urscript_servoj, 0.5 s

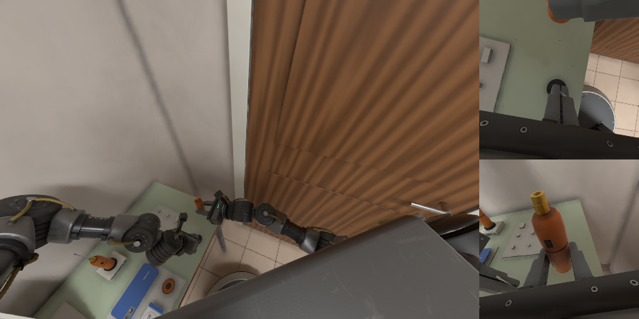R joints 8 15 -41 100 -22 -25 -161, 467 41 112, 52 75 -41, 82 -57 0, 31. L joints 68 23 -125 117 -31 -53 -61, 375 93 57, 32 -28 -90, -65 -76 1, 1. Torso joints 859. Base. Camera 125 -23 773, 63 -21 -75, -31 -95 0
servoj([0.1357, 0.2535, -0.7138, 1.7505, -0.3774, -0.4416, -2.8080]) # right
rq_move(183) # right
servoj([1.1915, 0.4054, -2.1740, 2.0476, -0.5325, -0.9229, -1.0652]) # left
rq_move(253) # left
set_torso([0.859])
set_base([0.000, 0.000, 0.0000])

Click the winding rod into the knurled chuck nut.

servoj([0.1191, 0.3134, -0.6896, 1.6056, -0.3994, -0.2404, -2.8512]) # right
rq_move(254) # right
servoj([1.4046, 0.2771, -2.0681, 2.1062, -0.8903, -0.7871, -0.6356]) # left
rq_move(254) # left
set_torso([0.860])
set_base([0.000, 0.000, -0.0004])
